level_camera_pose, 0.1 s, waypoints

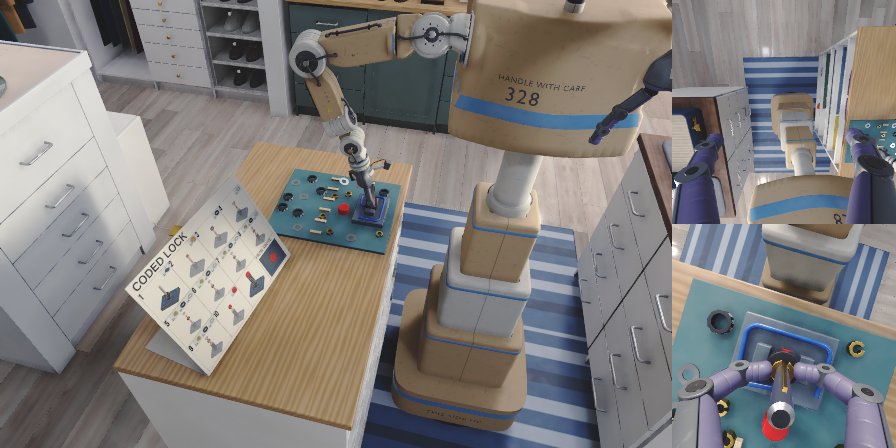R 109 1002 1109, 29 96 1, 1 1 -100, 18, tips 0 -19 129, 0 16 130. L 491 446 630, 0 100 -1, -98 0 22, 126, tips 0 75 146, 0 -74 147. Base. Camera 1062, 0 70 71, 100 1 0
R527750527529596501501501400018t500500500i500500500 L623612408500600499402500522126t500500500i500500500 B500500500

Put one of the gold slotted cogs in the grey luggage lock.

R527750527529596501501501400020t500498500i500502500 L623612408500600500402500522126 B500500501
